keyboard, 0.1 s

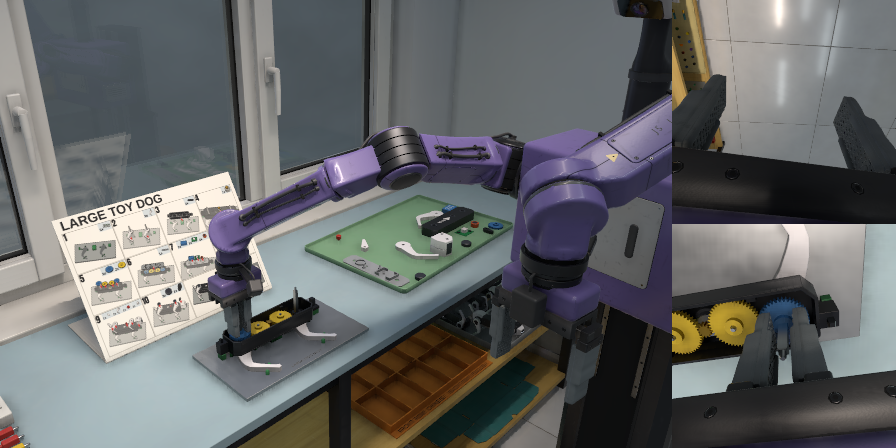R -198 674 1011, 0 100 0, -71 0 -70, 17. L 233 444 580, 0 100 0, 60 0 -80, 94. Base. Camera 1461, 0 41 91, 100 1 0

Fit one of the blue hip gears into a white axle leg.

R> d1 f1 x16
